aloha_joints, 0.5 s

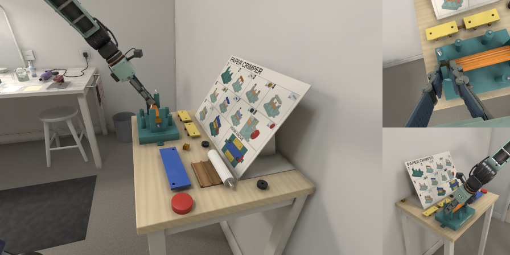R joints -34 58 23 75 -70 45 -86, 591 445 100, 55 -1 -84, -1 -100 0, 16. Torso joints 391. Base. Camera 536 -332 399, 25 84 -49, 96 -28 2
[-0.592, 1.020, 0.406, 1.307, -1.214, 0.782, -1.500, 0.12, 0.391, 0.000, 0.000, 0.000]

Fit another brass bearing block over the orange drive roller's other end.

[-0.592, 1.021, 0.406, 1.307, -1.213, 0.782, -1.501, 0.23, 0.391, 0.000, 0.000, 0.000]
